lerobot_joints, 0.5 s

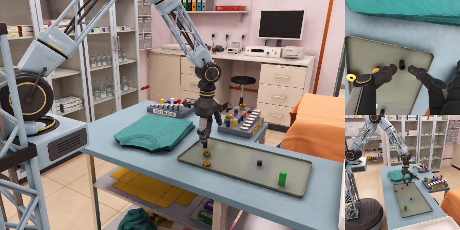R joints 27 38 -8 109 13 32 -51, 601 -343 59, 5 1 -100, 99 13 5, 26, tips 0 -25 175, 30 125 156, 0 24 178, -30 125 157. Torso joints 504. Base. Camera -392 -756 537, 81 47 -34, 50 -86 0
{"j1.pos": 26.6, "j2.pos": 37.7, "j3.pos": -8.4, "j4.pos": 108.8, "j5.pos": 12.8, "j6.pos": 32.4, "j7.pos": -51.5, "grip.pos": 17, "thumb_x.pos": 0.0, "thumb_y.pos": -25.5, "thumb_z.pos": 175.5, "index_x.pos": 30.3, "index_y.pos": 125.1, "index_z.pos": 156.4, "middle_x.pos": 0.0, "middle_y.pos": 23.6, "middle_z.pos": 177.9, "ring_x.pos": -30.3, "ring_y.pos": 124.7, "ring_z.pos": 157.0, "t1.pos": 504.2, "forward.pos": 0.0, "left.pos": 0.0, "turn_left.pos": 0.0}

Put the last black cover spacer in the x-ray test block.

{"j1.pos": 26.9, "j2.pos": 39.0, "j3.pos": -8.0, "j4.pos": 108.7, "j5.pos": 13.0, "j6.pos": 31.1, "j7.pos": -51.7, "grip.pos": 8, "thumb_x.pos": 0.0, "thumb_y.pos": -19.0, "thumb_z.pos": 175.4, "index_x.pos": 30.3, "index_y.pos": 125.3, "index_z.pos": 156.1, "middle_x.pos": 0.0, "middle_y.pos": 15.9, "middle_z.pos": 177.9, "ring_x.pos": -30.3, "ring_y.pos": 124.1, "ring_z.pos": 157.2, "t1.pos": 504.2, "forward.pos": 0.0, "left.pos": 0.0, "turn_left.pos": 0.0}
